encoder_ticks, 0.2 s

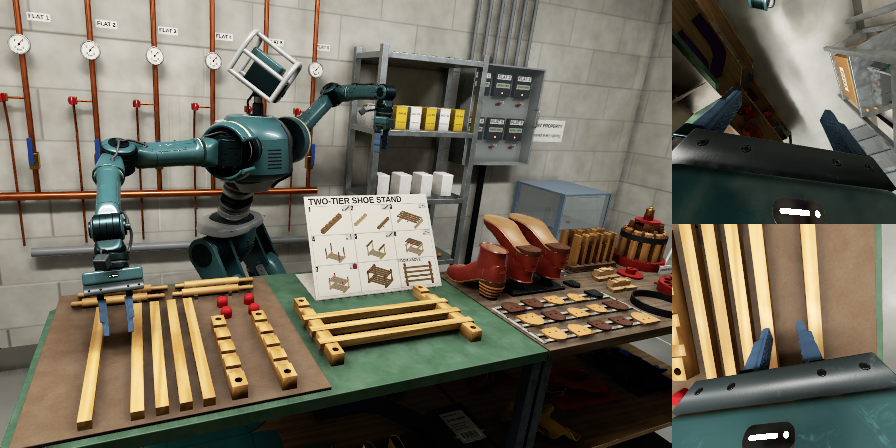R joints 88 123 -110 76 -80 44 -7, 144 -780 74, 33 -29 -90, -67 -74 -1, 34. L joints -18 126 35 103 126 -93 31, 390 334 363, 0 0 -100, 0 100 0, 110. Torso joints 392. Base. Camera 814 -1441 578, -30 91 -28, 94 33 7
3054,3442,795,2918,1138,2547,1967,34,1844,3481,2442,3223,3480,991,2399,110,392,0,0,2048

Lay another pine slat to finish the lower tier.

3080,3435,772,2847,1152,2554,1954,34,1843,3480,2441,3225,3479,993,2399,110,394,0,0,2048
